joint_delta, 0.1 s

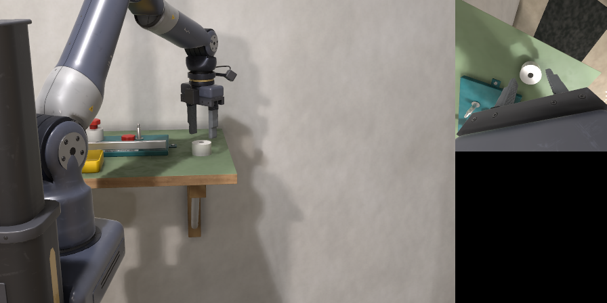R joints 25 43 69 0 68 -164, 541 -222 60, 0 -1 -100, -64 -76 0, 62. Torso joints 451. Camera -867 -366 406, 96 5 -27, 6 -100 0

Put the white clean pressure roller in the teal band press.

R499503504500492501500
